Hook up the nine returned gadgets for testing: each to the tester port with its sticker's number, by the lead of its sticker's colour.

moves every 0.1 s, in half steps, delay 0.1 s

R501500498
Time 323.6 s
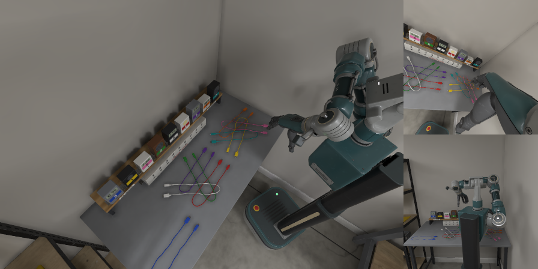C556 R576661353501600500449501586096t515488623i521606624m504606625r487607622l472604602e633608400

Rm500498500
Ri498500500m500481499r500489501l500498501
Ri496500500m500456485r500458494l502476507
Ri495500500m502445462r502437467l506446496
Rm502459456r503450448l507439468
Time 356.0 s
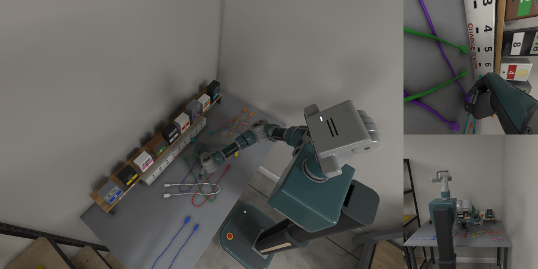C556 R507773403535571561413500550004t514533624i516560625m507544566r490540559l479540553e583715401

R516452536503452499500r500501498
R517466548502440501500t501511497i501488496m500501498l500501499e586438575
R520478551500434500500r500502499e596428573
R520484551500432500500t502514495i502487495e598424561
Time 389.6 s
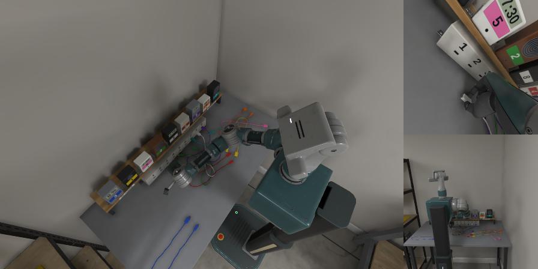C556 R467777365518597518429500571001t515534624i516557626m507544568r490540560l479540555e541709386

R517468473500492500500t502514496i503485495m500500497l500500498
R532478448500486500500t502509498i502490497m500500497r500501498l500501498
R541488430500480500500t501507498i501491497m500500497
R544494423500478500500m500501498l500501499e502508494
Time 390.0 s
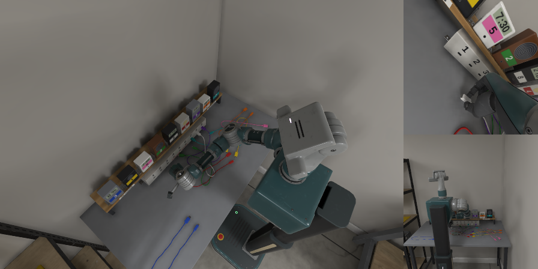C556 R473772355516597520423500564002t515534625i516557626m507544565r491540558l479540552e543710387

R543502425501480498500r499502499l500501499e500508489
R540508428501482498500t502509498i501492498e500512485
R531518444498486499500
R517528468498492499500m500500501
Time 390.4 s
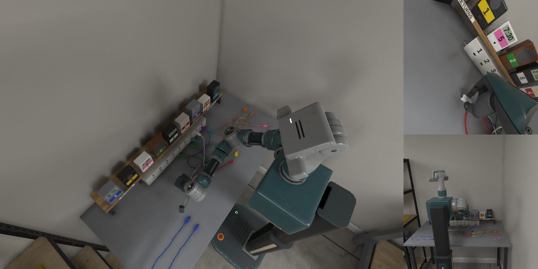C556 R481774341514597522415501553002t515534625i516557626m507545564r490542557l478541552e543713385

R507526488
hold
hold
R501500498
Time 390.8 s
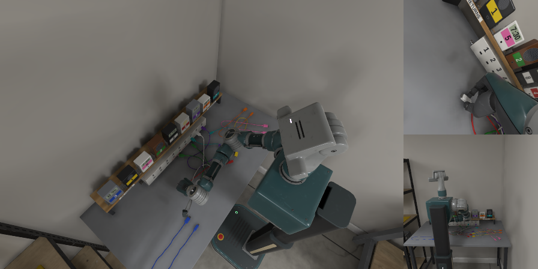C556 R482777340514597521414501552002t515534625i516557626m507545565r490542557l478541552e544714383

hold
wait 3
Rt502506498i501494498
Rt500502500i500498500
Rt500499500i500501500
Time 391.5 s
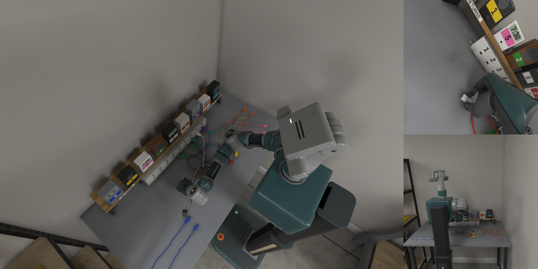C556 R482777340514597521414501552003t515533625i516557626m507545565r490542557l478541552e544714383

Rt500499500i500501500
Rt500498500i500502500
Rt501498500i500503500
Rt501494500i499508499m500500502r500499502l500499501
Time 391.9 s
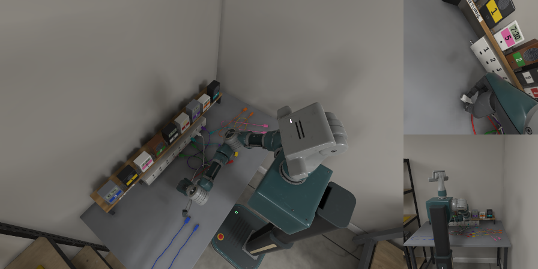C556 R482777340514597521414501552006t514531625i516559627m507545565r490542557l478541552e544714383

Rt500491499i499513498m500501503r500497503
Rt500494500i499510499m500499506r500499506l501498505
Rt500499500i500504500m500500504r500500505l501499505
R500494500i500499500r500500503l500499503
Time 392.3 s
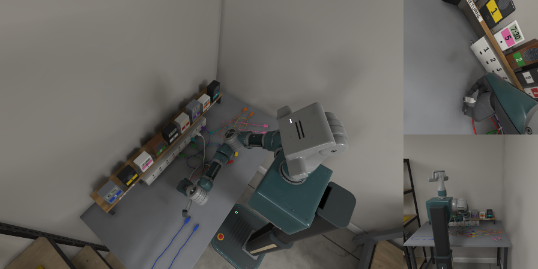C556 R482777340514597521414501552019t515524625i515570625m507545569r490540561l479539555e544714383

R503474503m499500502r500500502l500500502
R507454509r500500502l500500502
R511446515i500499500m500500502r500500502e500478528
R512452518m500500502r500500502l501500502e502478529
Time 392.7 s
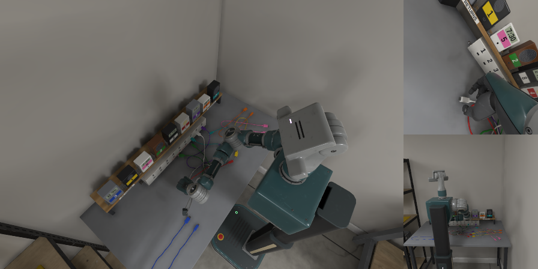C556 R483771341514597521414501552016t515525625i515569625m506544572r490540565l478539558e544711387

R509474510
R504492501
Rm500499501
hold
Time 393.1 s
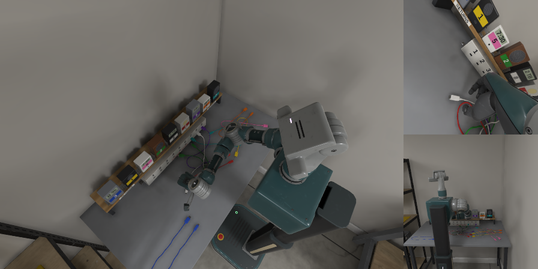C556 R484766344514597521414501552016t515525625i515569625m506544573r490540566l479539560e544710389

R500500500502496501500t500498500i500501500
R499498508504486500500
R497496518508476497500
R494496530513460494500
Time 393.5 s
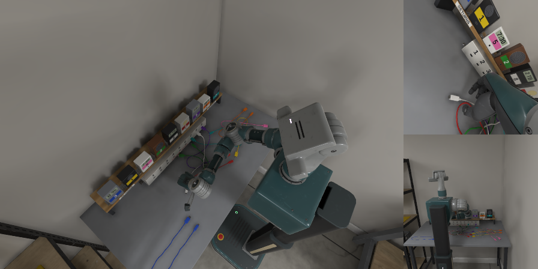C556 R484766345513596524411501546018t515524625i515570625m506543574r490540566l479539560e545708392

R493494540515446495500
R493492549519436497500e522440565
R494492553520434499500e525434566
R494494553519432501500e533434563
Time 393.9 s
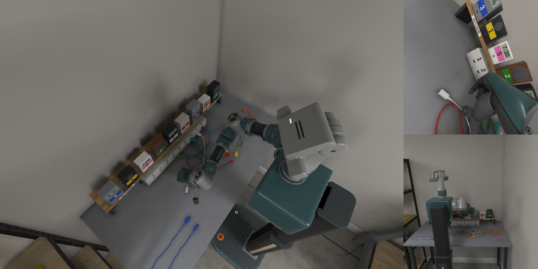C556 R482764355503592539400501507018t515523625i515570625m506543574r490540566l479539560e549696404

R496496552521432502500e541438559
R496496554519432506500e545440555
R496498554519432507500e551444550
R495500556517432511500e554450543
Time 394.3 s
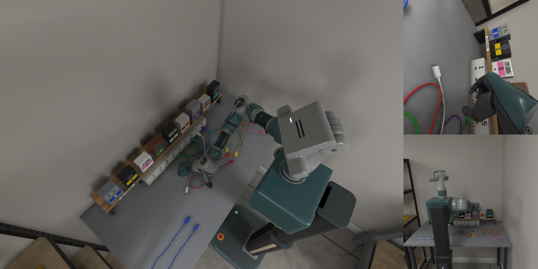C556 R480763368479586547409501458018t515523625i515570625m506543574r490540566l479539560e558684416

R494504558514432512500e552454536
R496508559512432513500
R496508559511432515500
R496510559510432517500
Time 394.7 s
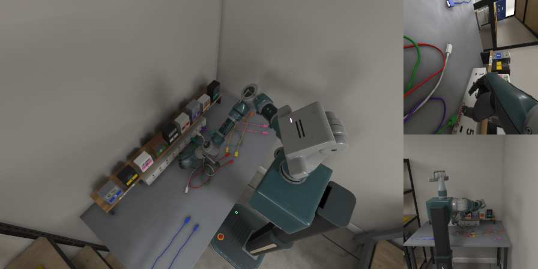C556 R477764380449577538441500420018t515523625i515570625m506543574r490540566l479539560e569677422

R493512560509432516500
R496512559505436515500
R496510552503444514500
R498506538500458511500
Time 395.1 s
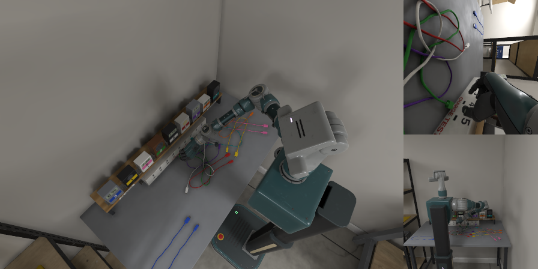C556 R475766393428568512484501401018t515523625i515570625m506543574r490540566l479539560e576684422

R496502520499472508500
R498500506500486504500
hold
R501498496500500500500
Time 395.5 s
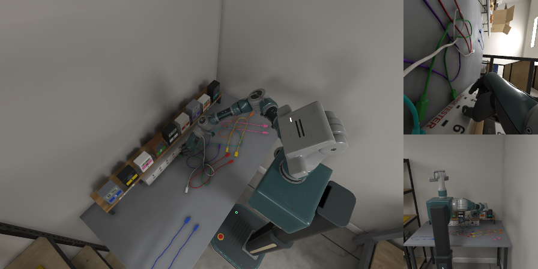C556 R474767397423564499502501400018t515524625i515570625m506543574r490540566l479539560e575686421

hold
R500504496t500502500
R499522493500502500500i500499500
R499540491498504499500t500501500
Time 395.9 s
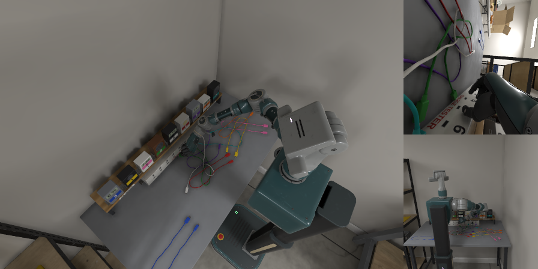C556 R474768397423564499501501400017t515525625i515570625m506543574r490540566l479539560e574688420

R499546491498506499500
R500540494
R501524496
hold
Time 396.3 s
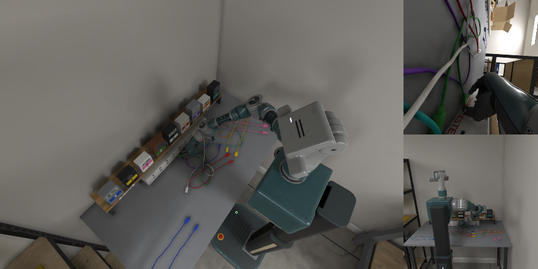C556 R474777396424565501499500400016t515525625i515569625m506543574r490540566l479539560e573694417

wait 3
Rt500504500i500497500
R501500498502496501500t500506500i500496500
R502504501502494501500i500495500
R502506501t500505500i500495500
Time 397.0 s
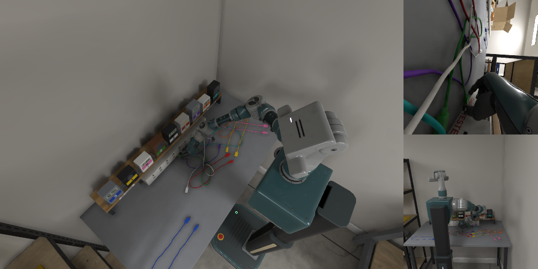C556 R475777396423564500501500400011t515529625i515566625m506543574r490540566l479539560e573694417

R503506499502498501500t500505500i500495500
Rt500505500i500495500
Rt500502499i500498499
Rt501508497i501492497m500500499r500500499l500500499
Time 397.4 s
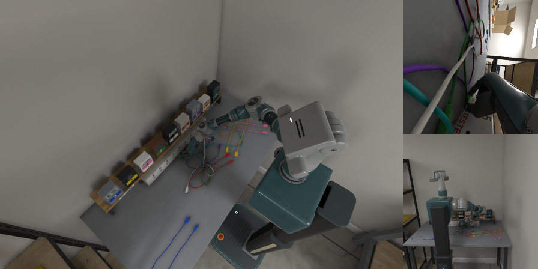C556 R475778396423564499502501400005t515532625i515563626m506543574r490540566l479539560e572695417

R501502498t502513495i502487495m500500497r500500497l500500497
R501502498t501509498i501492498l501500497
Rt501509498m500500497r500500497
R501502498500500500500t502510497i502490497m500500497r500500497l501501497
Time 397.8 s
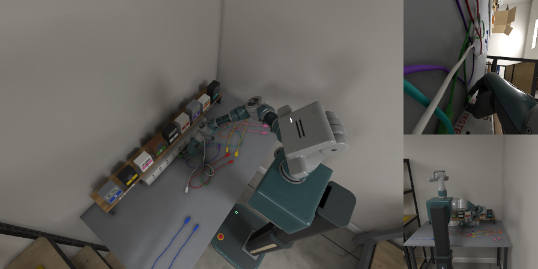C556 R475778396423564499502501400004t515533624i515562625m506544571r490540564l479539557e572695417

Rt502512496i502488496m500500497
Rt502514495i502486495m500500497r500500497l500500498
Rt502516495i502485495m500500497r500500497l500500498
R501496498t503520493i504481493m500500497l500500498
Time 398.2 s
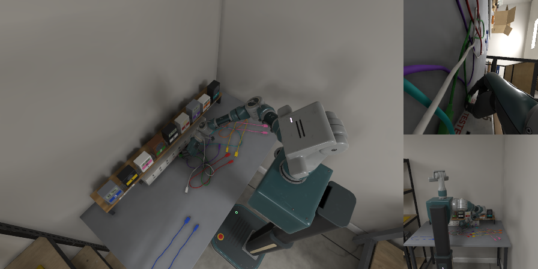C556 R475778396423564499502501400004t515534624i515561625m506544567r490540560l479540554e572695417

R501482498t503521492i504479492m500500497r500501497l500501498
R499464493500502500500t503518493i503482493m500500497
R492446477500510500500t502511496i500489496m500501498l500501499
R482440458500520500500t502509497i500491497m500501498r500501499l500501499
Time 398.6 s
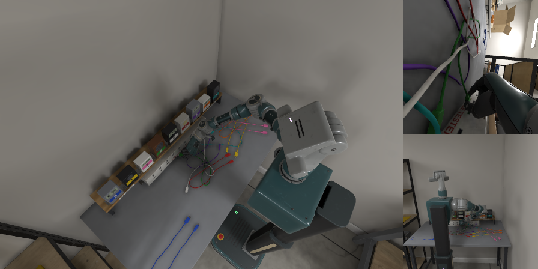C556 R474772395423564501499501400004t515534624i516561625m506544564r490541557l479541552e574691419

R467448431500534500500
R454462411500546500500r500501499
R448478398500552500500t501511497i501489497r499501499
R448490398500552500500t501513496i501487496
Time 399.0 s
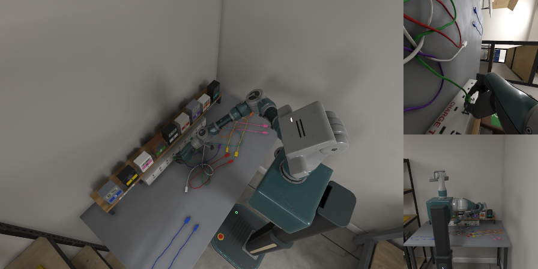C556 R465764379427564524469501405005t515534624i516562625m507545562r490542556l478541551e568686419

R453500406499548502500t502515495i502485495
R461504420499542502500t502518494i503483494r500501500
R472506439500532500500t503520493i504481493
R481504460500522500500t503518494i503484494
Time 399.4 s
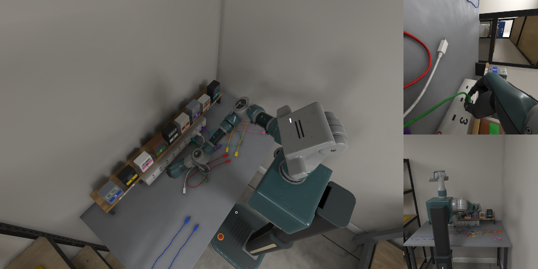C556 R457764363438565544442500418004t515534624i516561625m507545562r490543556l478541551e554692410

R490502481t502515495i501486495
R499500493502504501500t502509497i500491497r500500499
hold
Ri501491497
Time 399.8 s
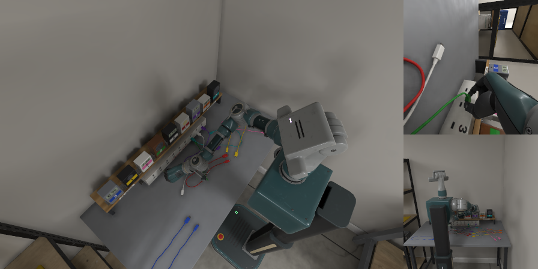C556 R456765361440564548438501422005t515533624i516561625m507545562r490543556l478541551e552694408

Rt502511497
R499502497498500499500
R496516500496500500500t502510498i501492498
R490530504494500500500i501493498
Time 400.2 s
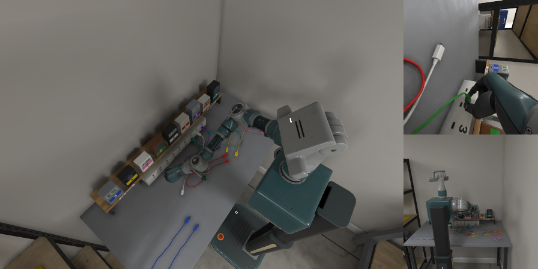C556 R456766361440565547438499422005t515533624i515561625m507545562r490543556l478541551e552696407

R486534507492500499500t501509498
R484528509492500499500
R486516507
R489504506
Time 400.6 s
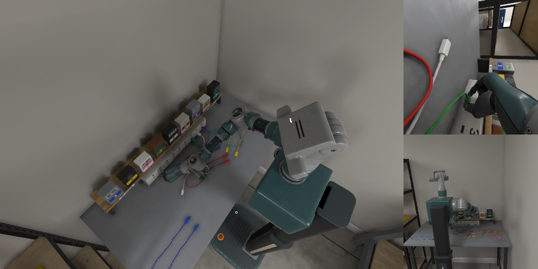C556 R453772363441568544438496422005t515533625i515561625m507545562r490543556l478541551e553699405

hold
hold
hold
R499500497503498499500
R497500497509496499500
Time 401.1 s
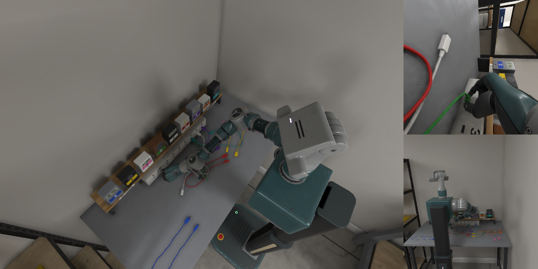C556 R452772364440568544438496422005t515533625i515561625m507545562r490543556l478541551e552699405

R494500498513496501500
R496500500510496502500
R497500501
R499500502
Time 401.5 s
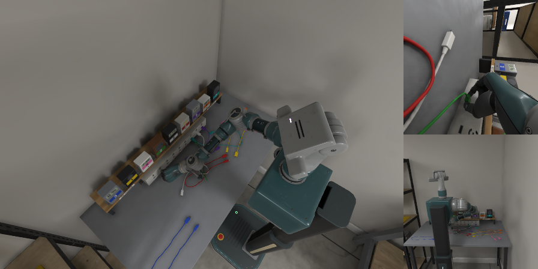C556 R451772364439564546441501420005t515533625i515561625m507545562r490543556l478541551e550698405

R500500504
R501500507
R501500507503500499500t501510497i501492498
R499502504503502499500t501511496i501490497
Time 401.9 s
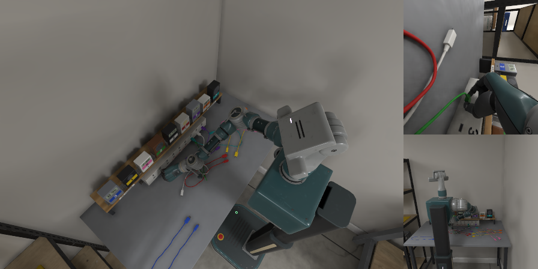C556 R451772365439564546441501419005t515533625i516561625m507545562r490543556l478541551e551698405

Rt502513496i502488497
R494500500501504498500t502515495i502486495
R492498499t502516495i502484495
R494498500502504501500t503518494i503483494
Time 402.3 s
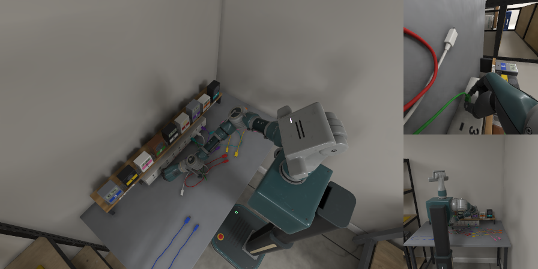C556 R451772365440565547440503420004t515533624i515561625m507545562r490543556l478541551e549697404

R496498500502502501500t502518494
hold
hold
hold
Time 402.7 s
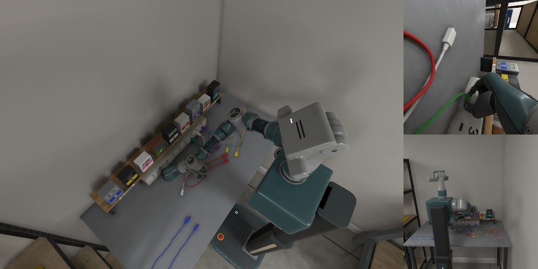C556 R451772365441564548439503421004t516533624i516561625m507545562r490543556l478541551e549697404

hold
Rt502522492i503480492m500500501
R494498504t504533485i505470485r500500501
R490496509502498501500t504534483i505468483
R489494511499496502500t504535483
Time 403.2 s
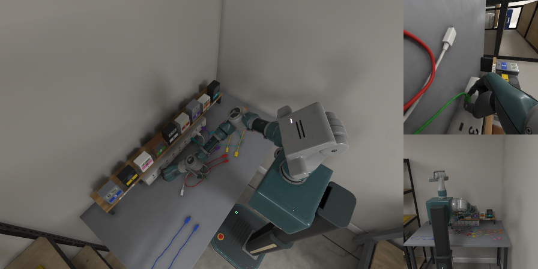C556 R450772365440564548439503421003t516534624i517560625m507545563r490543556l478541551e549697404

R490494513497496503500r500501499
R488498513505496498500
R487502512516498491500
R485498511516500491500
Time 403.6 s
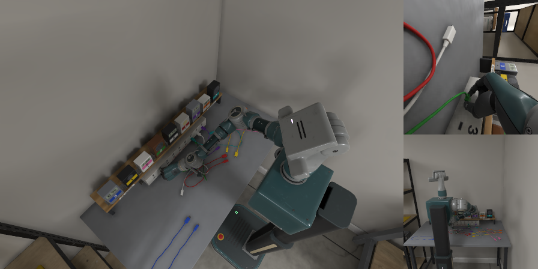C556 R450772366439565546443505418003t516534624i517561625m507545563r490543556l478541551e547694404

R488494513
R490496515493502506500
R491500518484502513500
R491500518487502510500
